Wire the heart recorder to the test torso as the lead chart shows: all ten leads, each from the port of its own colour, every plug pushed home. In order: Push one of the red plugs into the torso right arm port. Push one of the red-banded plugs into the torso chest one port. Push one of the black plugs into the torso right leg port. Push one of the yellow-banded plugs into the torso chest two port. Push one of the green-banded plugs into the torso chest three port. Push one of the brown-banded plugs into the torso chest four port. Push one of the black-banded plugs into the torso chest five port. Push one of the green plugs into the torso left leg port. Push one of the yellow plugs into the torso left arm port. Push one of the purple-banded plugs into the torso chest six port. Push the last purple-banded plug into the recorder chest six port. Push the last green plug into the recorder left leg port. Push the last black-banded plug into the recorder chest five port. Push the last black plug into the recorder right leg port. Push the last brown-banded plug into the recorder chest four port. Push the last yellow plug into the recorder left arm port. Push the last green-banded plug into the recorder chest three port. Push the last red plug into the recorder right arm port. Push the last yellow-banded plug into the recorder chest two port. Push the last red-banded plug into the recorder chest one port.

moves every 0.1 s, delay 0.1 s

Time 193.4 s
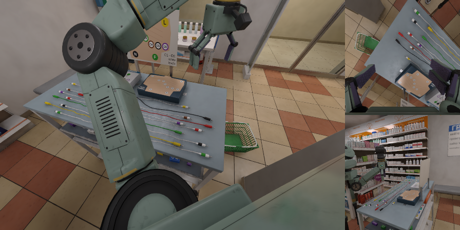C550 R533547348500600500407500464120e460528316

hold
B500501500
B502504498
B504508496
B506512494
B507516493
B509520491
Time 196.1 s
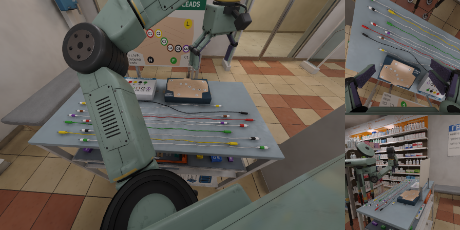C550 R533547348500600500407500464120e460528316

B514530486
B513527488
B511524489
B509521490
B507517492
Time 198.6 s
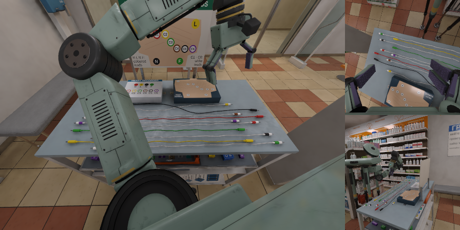C550 R549551335533591475408524469120e455532316

R529488473482499478500e488511500
R528481475479497477500e486513499
R527474477477495476500e485515499
R525468483475493476500e485515498
R522462490473490476500e483516497
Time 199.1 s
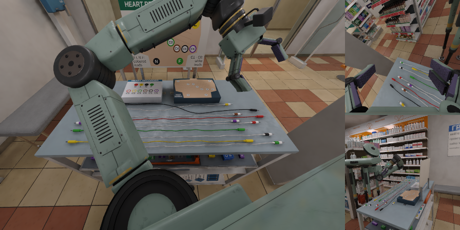C550 R565542322566556450425545451120e449538315

R519457500470487476500e483517497
R514457511468485478500e482518496
R508460523466482480500e482519495
R503466534465480482500e482520494
R498474545463479485500e483520494
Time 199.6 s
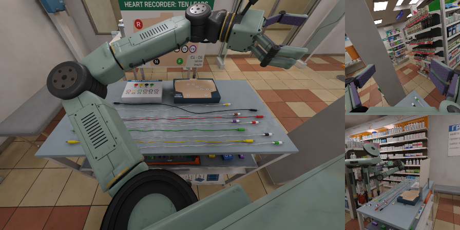C550 R572520327591495459462528412120e440546313

R493488554461478489500e483520493
R489504559460478493500e483521492
R487521561457478497500e484521492
R488537556456480501500e487518493
R495551547454483505500
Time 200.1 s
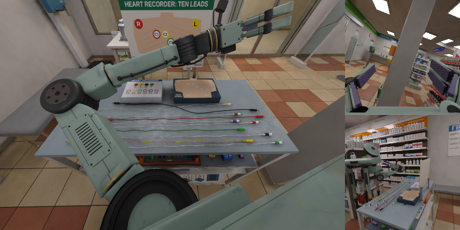C550 R568521357595471514500459409120e432555309

R508555533454488508500
R523554521453491509500e516503517
R534548508455493510500
R539545498456492510500e535495528
R536541492459491510500e538495527
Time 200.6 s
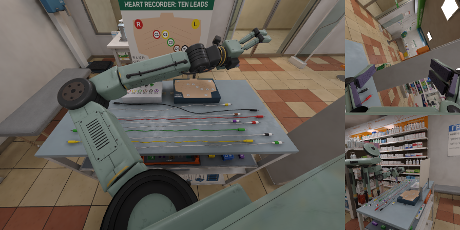C550 R578549370591511541524407473120e436558314

R531538489461489510500e540491524
R526536488462486511500e541490522
R520532490465484511500e541492519
R514529492467483511500e540494516
R510526492469482511500e539497514
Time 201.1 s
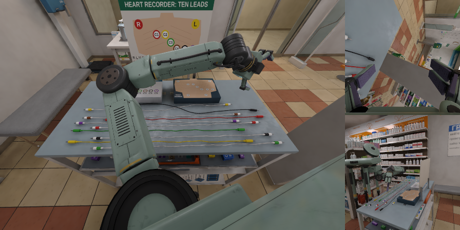C550 R592569365574556537537420547120e458555327

R508523491471481511500e539500513
R505519488474482511500e537499510
R503517484476482512500e536498508
R502514483480484512500e532497505
R501511483483486512500e531499504
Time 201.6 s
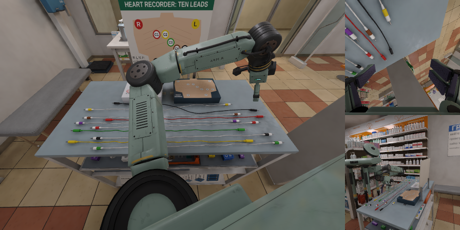C550 R595580358549584521524463590120e478555334

R499508484485487511500e528499503
R499505486487488510500e525500502
R498504489489490510500e522500501
R497503492491492508500e517499500
R497501496492493507500e514501500
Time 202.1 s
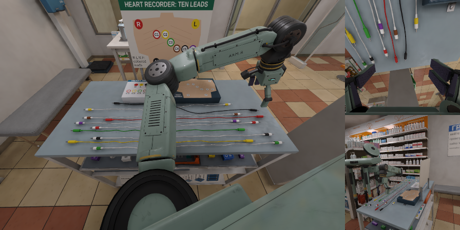C550 R595584350528596507507491599120e492554335

R497501498494494505500e512503501
R499501499496496504500
R499501499498497502500
R499500499499499501500
hold
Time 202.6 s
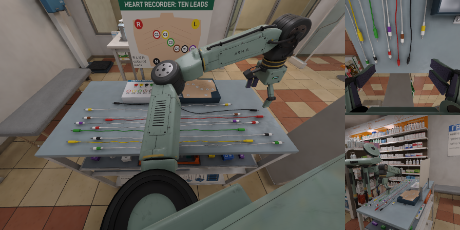C550 R594584349521598500498500600120e497555335

hold
R508505499500500502460
R517511497500499505460
R529519495500499508460
R536525494500499510460
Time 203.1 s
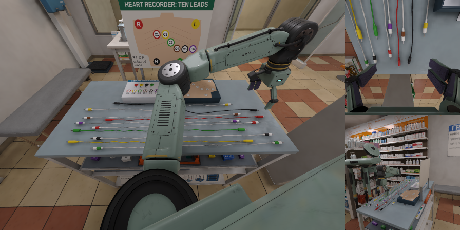C550 R599587349516599500498500600113e502555335

R535524494501499510460
R529520495501499509460
R519513497501499506460
R511508498501499503466
R505503499
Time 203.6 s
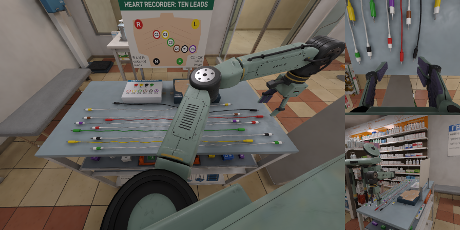C550 R614598346500600500496500600068e526557330

R502501500500500500500
hold
hold
hold
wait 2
R494508499500501500469e491502504
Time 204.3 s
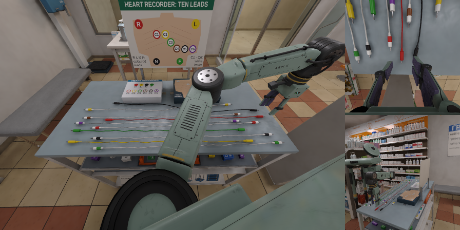C550 R615598346500600500496500600048e528557329

R487516499e483506508
R486520499e481508508
R488520499
R493517499
R497513499
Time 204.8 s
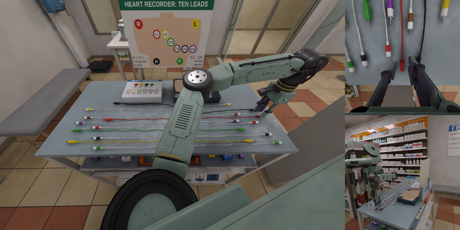C550 R609607345500600500497500600024e521560332

R499507500
hold
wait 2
R500501500
R500503500
R500505500
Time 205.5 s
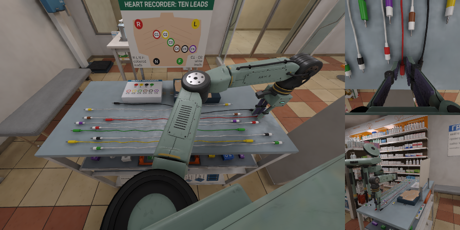C550 R608610345500600500497500600017e520562333

R500506500
R500505500
R500505500
R500500500
hold
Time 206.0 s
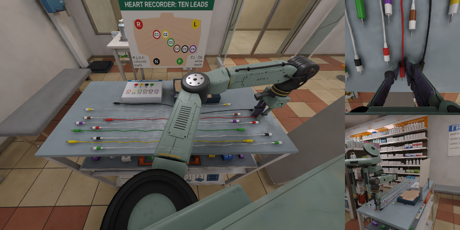C550 R608612345500600500497500600017e520564334

hold
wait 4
R499501500500500499483
hold
hold
hold
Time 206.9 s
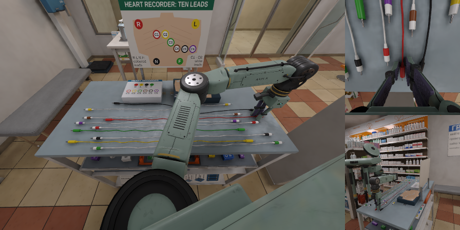C550 R608612345501600500496500600012e519564334

hold
hold
hold
hold
R500491500
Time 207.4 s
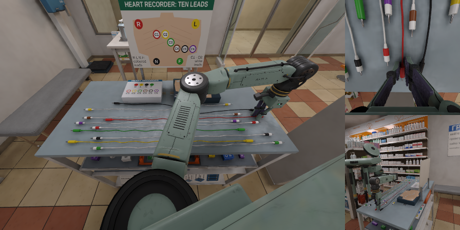C550 R608612345501600500496500600011e519564334

R500479501500501501500
R497462502501502501500
R490451505504503502500e500471494
R475454515509508506500e491468495
R462467524514514510500e481472497
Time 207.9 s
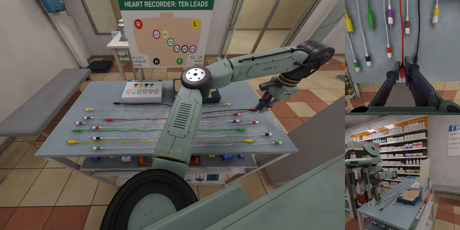C550 R606597346499600503499497600011e519556332

R454481530517517512500e472477500
R451490531518517513500e466482501
R451493532519517514500e462483499
R450493532519518515500e460482497
R448493533518517516500e458483495
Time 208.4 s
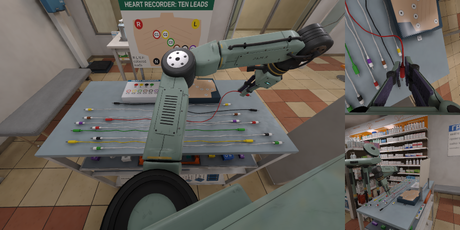C550 R582586362484592536532470590011e503544331

R449493533518516517500e458483492
R449493533518515518500e459490492
R449492532518514520500e459498494
R449493531517512521500e461502494
R450493532516511521500e461507494
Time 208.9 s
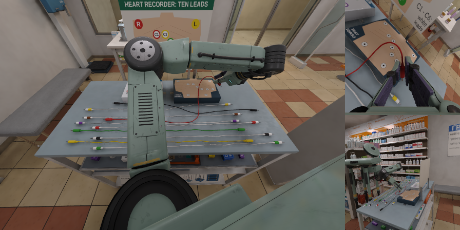C550 R554582379474566570568461562011e480538328

R451492532516510522500e461512494
R450493531517509523500e461512492
R451493530517508523500e461513490
R453494530516508522500e461515488
R457502531514507519500e464523490
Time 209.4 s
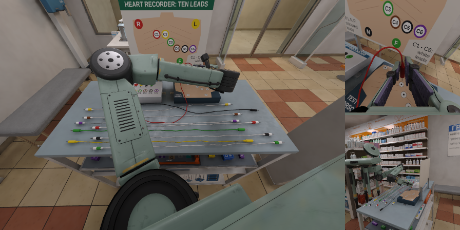C550 R526578397469528591591481537010e458543323

R463511531512506516500e472521492
R475520526508504510500
R488523519503502504500
R495520513
R499512508
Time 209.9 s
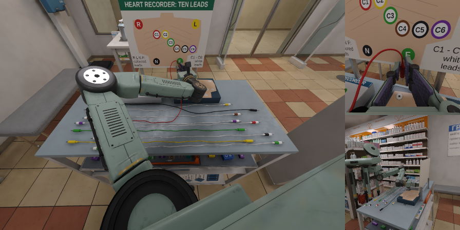C550 R509585411473505596596498527010e446553320

R500505503
R500502501500500500500
hold
hold
hold
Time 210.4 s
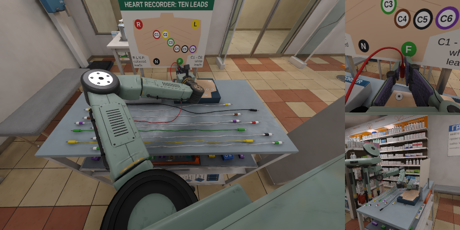C550 R509588413473505596596499527010e447555321

hold
hold
hold
hold
hold
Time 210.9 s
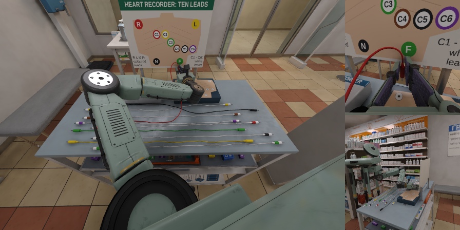C550 R509588413473505596596498527010e447555321

hold
hold
R500504491
R500508483
R500508483
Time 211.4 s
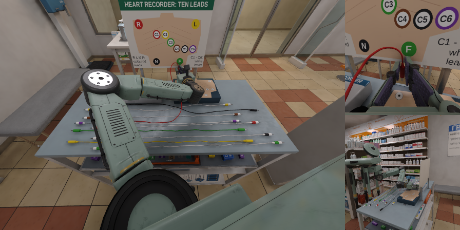C550 R509589412473505596596498527010e447555321

R500505488
R500503494
hold
R500500500
hold
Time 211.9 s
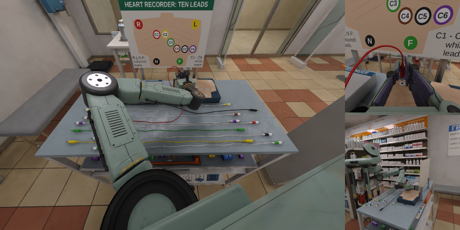C550 R509591406473505596596498527010e445556321

hold
hold
hold
R500502500
R500504500
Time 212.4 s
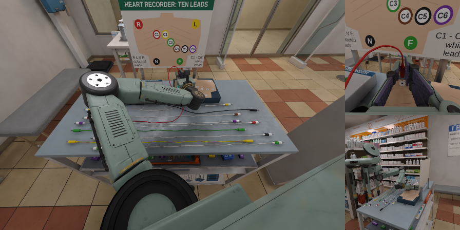C550 R509591406473505596596498527010e445556321

R500505500
R500505500
R500505500
R500505500
R500503500
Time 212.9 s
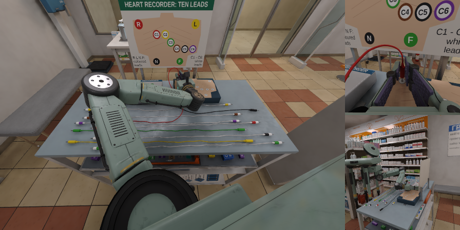C550 R509594406473505596596498527010e446558321

hold
hold
R500502499
R500502499496500499500
R500504498493500498500
R500505498492500498500
